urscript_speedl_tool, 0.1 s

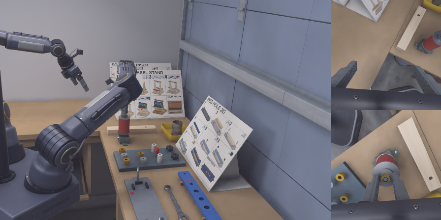R -157 588 1546, 0 100 0, 19 0 98, 25. L -385 489 1614, 39 86 32, 63 0 -77, 110. Base. Camera 747, 3 34 94, 100 -7 0

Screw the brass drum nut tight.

speedl(in_tool([-0.001, -0.005, -0.007, 0.08, -0.01, -2.10]), a=5) # right
rq_move(197) # right
speedl(in_tool([0.000, 0.000, 0.000, 0.00, 0.00, 0.00]), a=5) # left
rq_move(0) # left
set_base([0.000, 0.000, 0.00])
